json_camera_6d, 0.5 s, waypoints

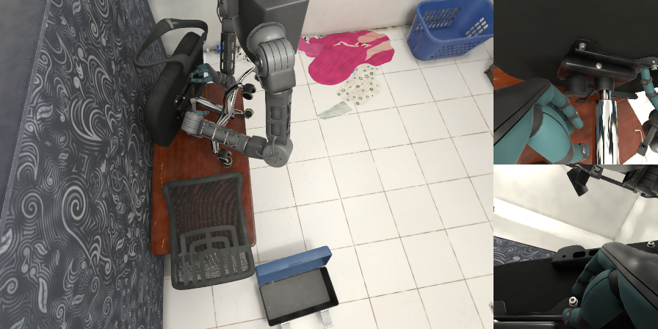R -257 -422 1378, -89 32 -33, 16 -47 -87, 13, tips 15 28 124, 15 67 125, 7 44 67, -10 41 61. L -201 -239 1331, 52 -33 78, 83 -3 -56, 22, tips 15 -29 124, 21 -66 126, 4 -66 125, -12 -66 122. Base. Camera 1839, 1 -34 -94
{"right": {"position": [-0.257, -0.422, 1.378], "rotation": [0.431, 0.825, -0.365, 0.159, -0.468, -0.869], "gripper": 0.013, "thumb": [0.015, 0.028, 0.124], "index": [0.015, 0.067, 0.125], "middle": [0.007, 0.044, 0.067], "ring": [-0.010, 0.041, 0.061]}, "left": {"position": [-0.201, -0.239, 1.331], "rotation": [-0.206, -0.944, -0.259, 0.826, -0.026, -0.563], "gripper": 0.022, "thumb": [0.015, -0.029, 0.124], "index": [0.021, -0.066, 0.126], "middle": [0.004, -0.066, 0.125], "ring": [-0.012, -0.066, 0.122]}, "base": [0.000, 0.000, 0.000]}

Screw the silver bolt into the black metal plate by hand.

{"right": {"position": [-0.253, -0.419, 1.377], "rotation": [0.409, 0.896, -0.171, 0.053, -0.210, -0.976], "gripper": 0.011, "thumb": [0.015, 0.028, 0.125], "index": [0.015, 0.065, 0.126], "middle": [0.007, 0.043, 0.073], "ring": [-0.010, 0.040, 0.066]}, "left": {"position": [-0.201, -0.239, 1.331], "rotation": [-0.206, -0.944, -0.258, 0.826, -0.026, -0.563], "gripper": 0.022, "thumb": [0.015, -0.028, 0.124], "index": [0.021, -0.066, 0.126], "middle": [0.004, -0.066, 0.124], "ring": [-0.012, -0.066, 0.122]}, "base": [0.000, 0.000, 0.000]}
